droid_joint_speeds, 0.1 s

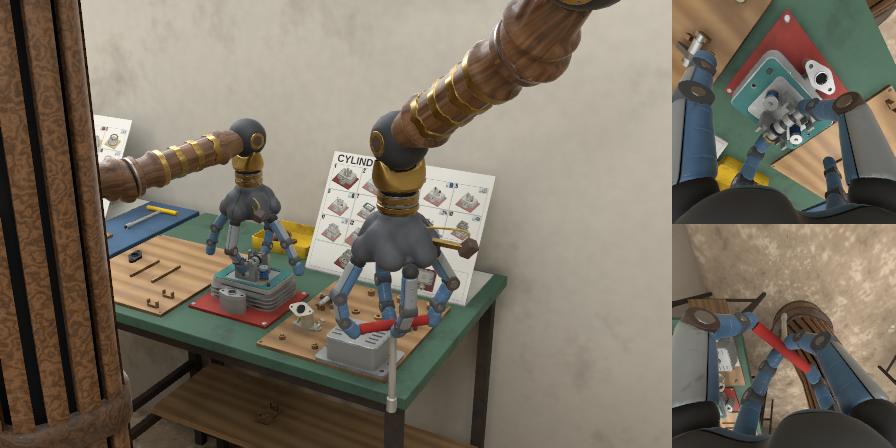R joints 74 91 -147 138 42 -56 -75, 314 -353 238, 0 0 -100, -91 42 0, 103, tips 0 -61 178, 14 0 178, 0 61 178, -13 0 178. L joints -22 -8 22 105 3 -97 21, 482 259 89, 1 0 -100, -94 -35 -1, 62, tips 0 40 178, 121 0 176, 0 -41 179, -116 0 176. Torso joints 662. Base. Camera -440 -1088 807, 61 70 -36, 75 -66 0

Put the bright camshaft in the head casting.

[0.00, 0.00, 0.00, 0.00, 0.00, 0.00, 0.00, 0.55, 0.000, 0.000, 0.000, 0.000, 0.000, 0.000, 0.000, 0.000, 0.000, 0.000, 0.000, 0.000, 0.01, 0.00, 0.00, -0.11, 0.00, 0.11, -0.01, 0.76, 0.000, 0.000, 0.000, 0.000, 0.000, 0.000, 0.000, 0.000, 0.000, 0.000, 0.000, 0.000, 0.000, 0.000, 0.000, 0.00]
